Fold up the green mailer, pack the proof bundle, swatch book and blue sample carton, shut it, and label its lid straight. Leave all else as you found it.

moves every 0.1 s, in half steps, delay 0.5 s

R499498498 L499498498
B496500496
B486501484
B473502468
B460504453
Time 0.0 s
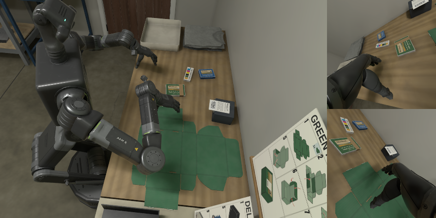C552 R507722424500600500595500532096t515488623i521606624m504606625r487607622l472604602e491693339 L479720508500600500405500468096t515512623i521394624m504394625r487393622l472396602e398708541

B449505441
B442506433
B438507429
B437507428
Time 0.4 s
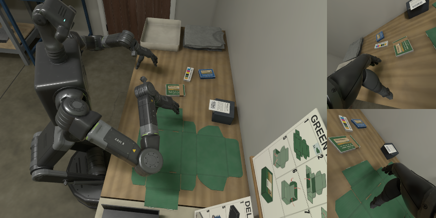C552 R505723420499600500596501530096t515488623i521606624m504606625r487607622l472604602e488693337 L479721505499600500405499470096t515512623i521394624m504394625r487393622l472396602e398708540

B440507431
B448506439
B458505451
B470503465
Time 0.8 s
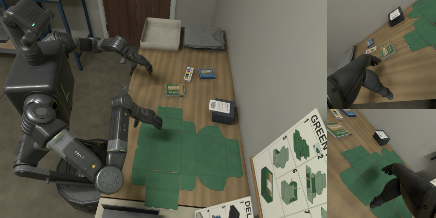C552 R481722397500600500599500513096t515488623i521606624m504606625r487607622l472604602e455693320 L470720485500600500401500487096t515512623i521394624m504394625r487393622l472396602e397707535

B484501481
hold
hold
hold
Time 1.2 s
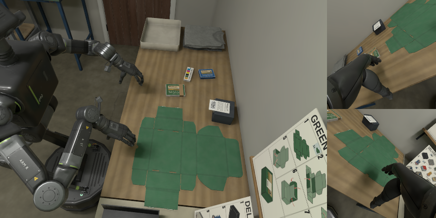C552 R452722378500600500600500494096t515488623i521606624m504606625r487607622l472604602e410693307 L457720467500600500400500506096t515512623i521394624m504394625r487393622l472396602e396708528

hold
hold
hold
hold
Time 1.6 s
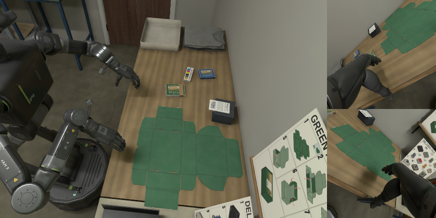C552 R445722374500600500599500489096t515488623i521606624m504606625r487607622l472604602e394693304 L455720463500600500401500511096t515512623i521394624m504394625r487393622l472396602e396708526

hold
hold
R499496498 L499496498
Re506506500 Le509508498
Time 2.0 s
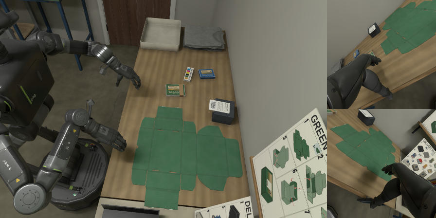C552 R445722374500600500599500489096t515488623i521606624m504606625r487607622l472604602e395693304 L455720463500600500401500510096t515512623i521394624m504394625r487393622l472396602e396708526

Re511514501 Le516516497
Re518524503 Le523526496
R498498501e521524503 Le526526496
Re518522503 L500498500e523524496
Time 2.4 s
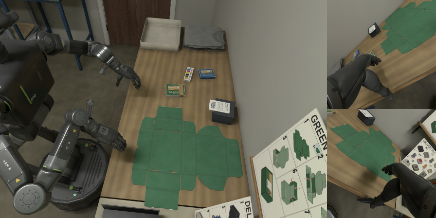C552 R445722374500600500599500489096t515488623i521606624m504606625r487607622l472604602e395693304 L455720463500600500401500510096t515512623i521394624m504394625r487393622l472396602e395708526

R500500500 Le516516497
hold
hold
R497498500
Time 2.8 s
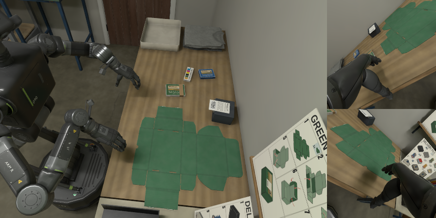C552 R445722374500600500599500489096t515488623i521606624m504606625r487607622l472604602e396695304 L455720462500600500401500511096t515512623i521394624m504394625r487393622l472396602e398710526

hold
hold
hold
Re500516506
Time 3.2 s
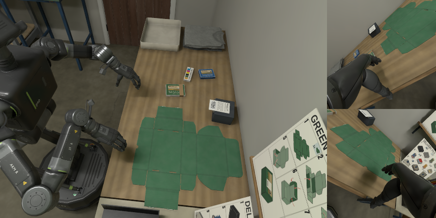C552 R446722374500600500599500489096t515488623i521606624m504606625r487607622l472604602e399698305 L455720463500600500401500510096t515512623i521394624m504394625r487393622l472396602e401713525

Re494542518
Re491566532
Re490572540
Re488574545
Re488572550
Re490556543
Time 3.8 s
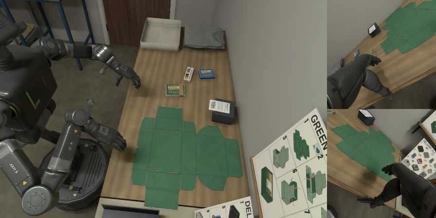C552 R445722374500600500599500489096t515488623i521606624m504606625r487607622l472604602e399701306 L455720463500600500401500510096t515512623i521394624m504394625r487393622l472396602e401714525

hold
hold
hold
R542508469t500501500r500498500l500499501e494474466 L542510482t500499500i500501500r500502500l500501501
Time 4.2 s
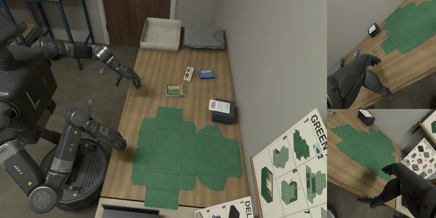C552 R445722374500600500599501490096t515488623i521606624m504606625r487607622l472604602e397715314 L455720463500600500401500510096t515512623i521394624m504394625r487393622l472396602e401714525

R585518440500500503500t500506502i500497501m500498500e488464452 L586522465501500502500t500494502i500503501m500502500
R618528416t500501501i500498501e489464454 L620530452500500503500t500499500i500501500
R622530415i500499500 L624530451
R621528417501500502500 L621532454501498502500
